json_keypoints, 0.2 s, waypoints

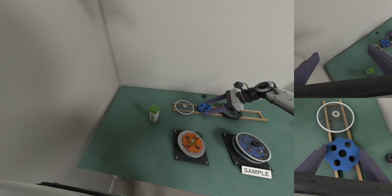R 610 -297 40, 19 59 -78, 95 -30 0, 85. L 587 183 602, 57 -31 -76, -48 -88 0, 128. Base. Camera 152 13 518, 71 11 -70, 16 -99 0
{"right": {"points": [587.2, -368.1, 134.2, 559.9, -281.0, 40.2, 660.1, -312.6, 40.5]}, "left": {"points": [518.6, 220.7, 692.6, 552.0, 118.3, 601.7, 622.7, 248.3, 601.6]}, "base": [0.0, 0.0, 0.000]}

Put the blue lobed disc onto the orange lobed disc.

{"right": {"points": [556.7, -352.6, 156.1, 535.0, -266.7, 62.3, 625.0, -295.9, 62.5]}, "left": {"points": [517.8, 220.8, 693.0, 551.2, 118.4, 602.0, 621.9, 248.4, 602.0]}, "base": [-0.1, 0.0, 0.000]}
